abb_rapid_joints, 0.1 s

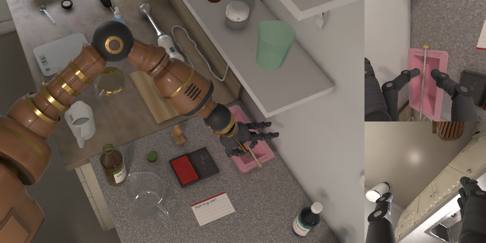R joints -3 147 115 -37 66 105, 435 -370 329, 0 0 -100, 0 100 0, 126, tips 0 -75 145, 23 74 147, 0 74 147, -23 74 147. L joints -39 133 92 -80 28 -110, 622 568 143, 42 24 -88, -62 -62 -47, 20, tips 0 20 145, 23 -101 130, 0 -18 146, -23 -101 130. Torso joints 777. Camera 633 -111 1257, -18 53 -83, 94 34 1
T_ROB_R: MoveAbsJ [-3.0,146.7,115.0,-36.7,66.4,104.6], vmax, fine, tool0;
T_ROB_R: g_MoveTo 126.1;
T_ROB_R: Set_thumb [0.0,-75.3,145.1];
T_ROB_R: Set_index [23.0,73.6,146.7];
T_ROB_R: Set_middle [0.0,73.6,146.7];
T_ROB_R: Set_ring [-23.0,73.6,146.7];
T_ROB_L: MoveAbsJ [-38.8,133.2,91.8,-79.7,28.4,-109.8], vmax, fine, tool0;
T_ROB_L: g_MoveTo 20.2;
T_ROB_L: Set_thumb [0.0,20.2,145.0];
T_ROB_L: Set_index [23.0,-101.3,130.4];
T_ROB_L: Set_middle [0.0,-17.7,146.4];
T_ROB_L: Set_ring [-23.0,-101.3,130.4];
Set_torso [776.8];

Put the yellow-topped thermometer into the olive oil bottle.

T_ROB_R: MoveAbsJ [-3.2,146.8,114.8,-36.6,66.3,104.5], vmax, fine, tool0;
T_ROB_L: MoveAbsJ [-42.9,134.3,88.7,-76.9,25.6,-111.7], vmax, fine, tool0;
T_ROB_L: Set_thumb [0.0,20.6,144.5];
T_ROB_L: Set_index [23.0,-102.4,128.8];
T_ROB_L: Set_middle [0.0,-18.1,146.5];
T_ROB_L: Set_ring [-23.0,-102.4,128.8];
